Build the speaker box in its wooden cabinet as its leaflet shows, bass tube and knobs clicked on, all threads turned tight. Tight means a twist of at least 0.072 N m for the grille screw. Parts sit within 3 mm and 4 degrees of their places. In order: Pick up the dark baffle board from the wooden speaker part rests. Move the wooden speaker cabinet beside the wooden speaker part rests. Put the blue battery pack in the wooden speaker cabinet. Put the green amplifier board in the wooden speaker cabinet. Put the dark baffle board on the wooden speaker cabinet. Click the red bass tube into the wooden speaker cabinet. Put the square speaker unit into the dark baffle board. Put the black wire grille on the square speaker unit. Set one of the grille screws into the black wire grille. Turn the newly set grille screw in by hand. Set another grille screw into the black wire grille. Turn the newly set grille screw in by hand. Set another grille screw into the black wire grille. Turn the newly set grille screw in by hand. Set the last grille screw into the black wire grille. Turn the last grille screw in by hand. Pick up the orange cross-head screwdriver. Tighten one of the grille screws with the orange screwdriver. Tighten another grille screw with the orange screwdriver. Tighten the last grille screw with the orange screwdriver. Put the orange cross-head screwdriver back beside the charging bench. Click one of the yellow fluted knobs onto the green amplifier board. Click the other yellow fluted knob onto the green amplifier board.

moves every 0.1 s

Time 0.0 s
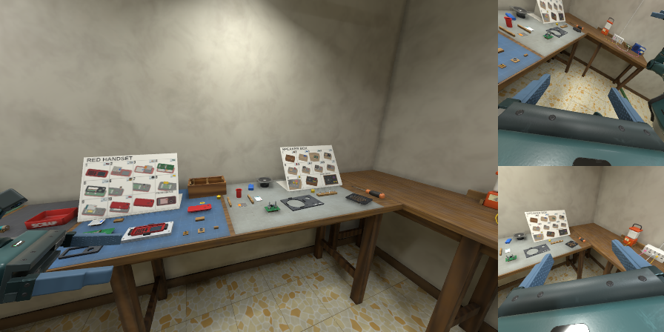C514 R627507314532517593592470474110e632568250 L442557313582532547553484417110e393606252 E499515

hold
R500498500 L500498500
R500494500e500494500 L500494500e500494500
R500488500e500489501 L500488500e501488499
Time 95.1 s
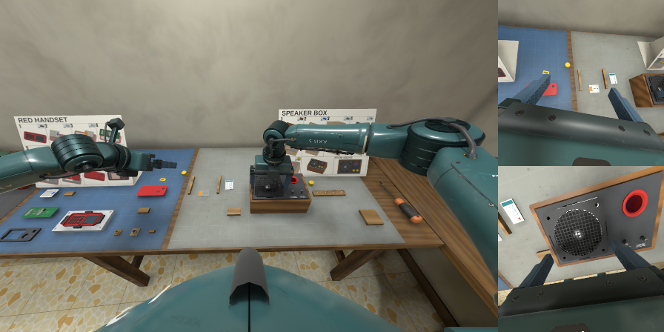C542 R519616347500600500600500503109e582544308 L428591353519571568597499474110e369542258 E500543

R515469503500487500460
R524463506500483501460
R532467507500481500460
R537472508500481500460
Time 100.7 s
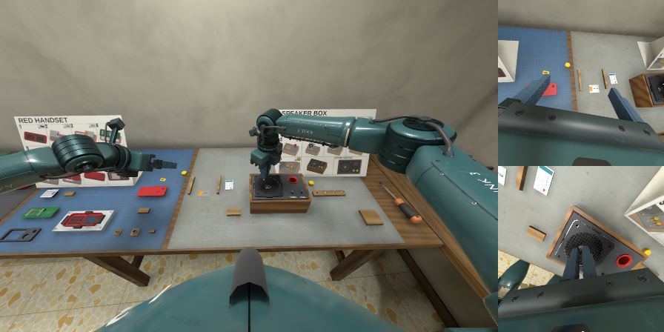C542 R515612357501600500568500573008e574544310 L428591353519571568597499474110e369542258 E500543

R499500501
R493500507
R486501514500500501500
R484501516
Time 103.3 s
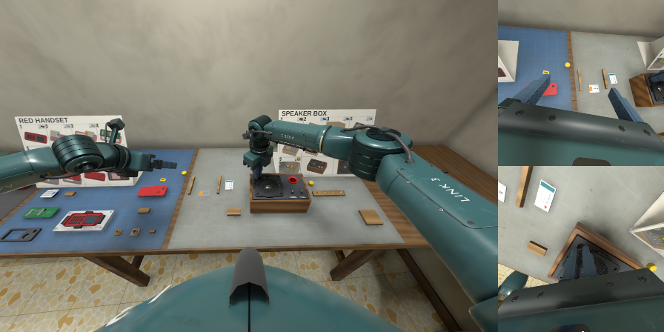C542 R509620364500600500571500571008e562550312 L428591353519571568597499474110e369542259 E500543

R500504501500546499500
R501504501499555499500
R501504501499556499500
R502504502499557499500
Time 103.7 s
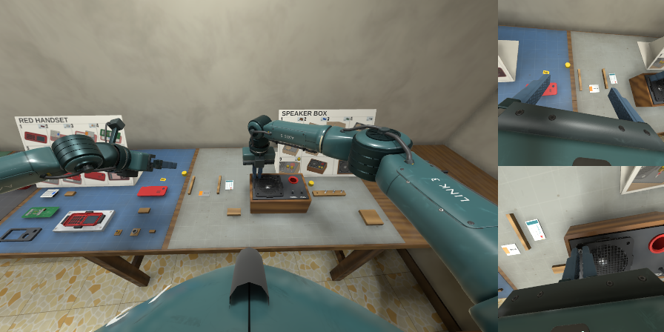C542 R508620364499600500600501499008e562550312 L428591353519571568597499474110e369542259 E500543

R502504502500557499500e501497500
R502504502500557499500
R503504502499557499500
R503504501499557499500
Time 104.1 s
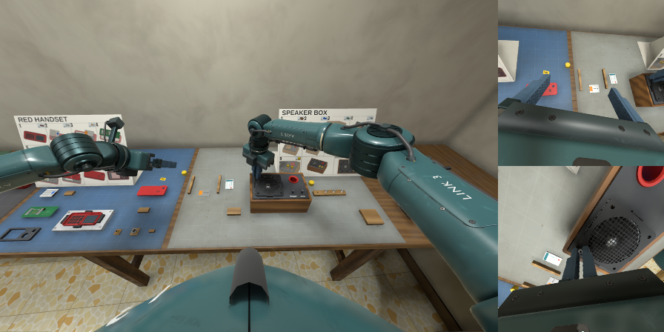C542 R508619364499600500567501426008e562548312 L428590353519571568597499474110e370542258 E500543

R504504501499557498500
R504504501499557498500
R505504500498557498500
R505504500498557499500
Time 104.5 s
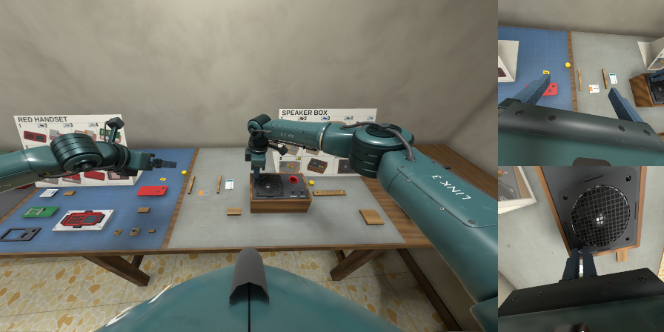C542 R508619364499600501491501400008e561548312 L428590353519571568597499474110e370542258 E500543

R505504499498553498500
R505504499499534498500
R505504498499514498500
hold
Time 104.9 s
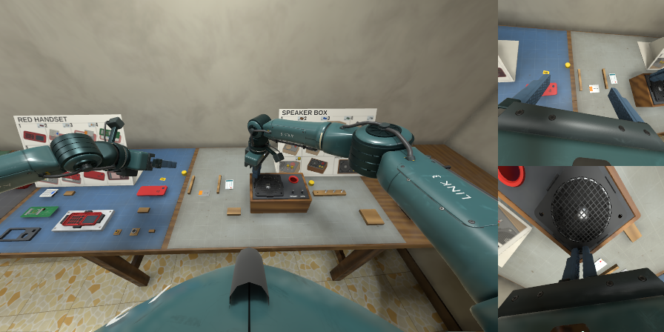C542 R508619364499600501452500412008e561548312 L428590353519571568597499474110e370542258 E500543

hold
R504504498499500499510
R504504498499500499507
R502502499
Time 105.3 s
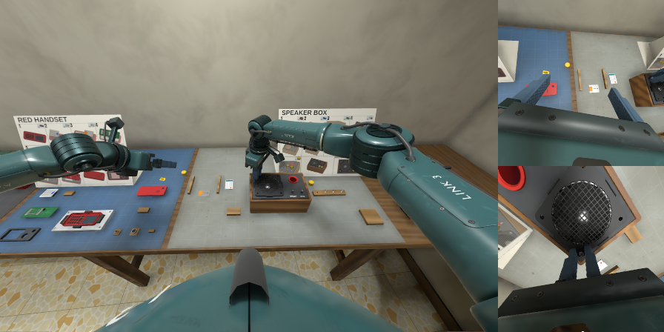C542 R509620364500600501452500412015e561548312 L428590353519571568597499474110e369542258 E500543

hold
hold
R501503499
R501504499
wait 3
R500501500
R500499500499496500500
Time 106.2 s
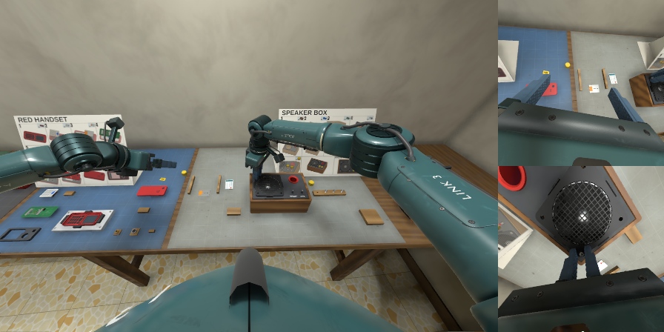C542 R509620364500600501452501412015e562548312 L428590353519571568597499474110e369542258 E500543

R500498500500477500500
R500498500501456500500
R500499500501445500500
R499500499500443501500
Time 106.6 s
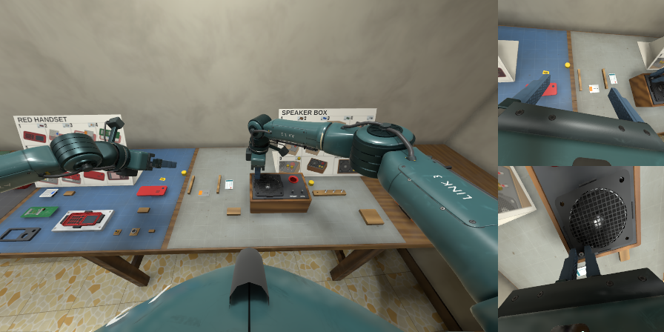C542 R509619364501600501503501400015e562548312 L428590353519571568597499474110e369542258 E500543

R499500499500443501500
R500500500501444501500
R500500500501444500500
R500500500501443500500
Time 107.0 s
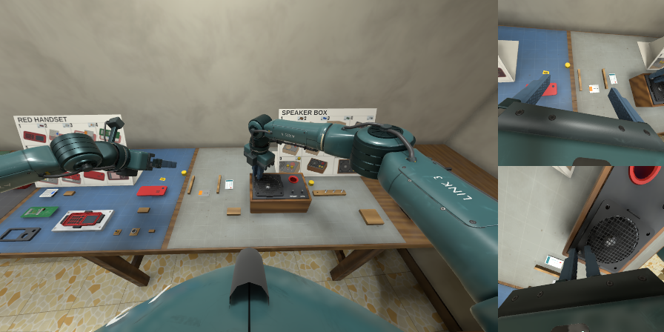C542 R509619364500600500576500435015e562548311 L428590353519571568597499474110e369542258 E500543

R500500500501443500500
R500500500501443501500
R500500500500443501500
R500500501501444500500
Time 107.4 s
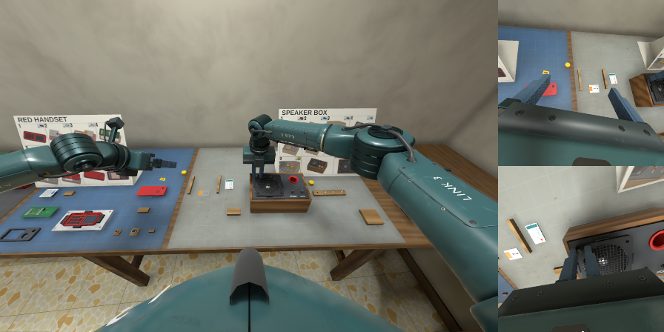C542 R509619364500600500599500513015e562549311 L428590353519571568597499474110e369542258 E500543

R500500500501444500500
R500500500501443501500
R500500500500443501500
R500500500501444501500
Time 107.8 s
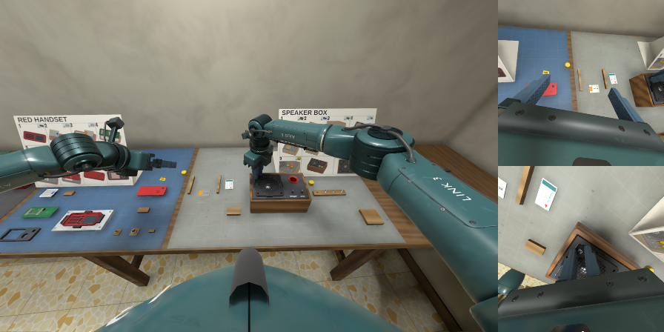C542 R509619364500600500557500582015e562549311 L428590353519571568597499474110e369542258 E500543

R500500500501444500500
R500500500501443500500
R500500500500443500500
R500501500500443501500
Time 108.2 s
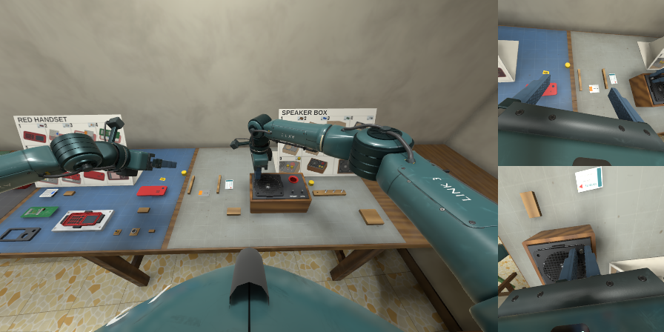C542 R509619364500600500477500597015e562549311 L428590353519571568597499474110e369542258 E500543

R500501500501443501500
R500500500501444501500
R500499500501444500500
R500500500501443500500
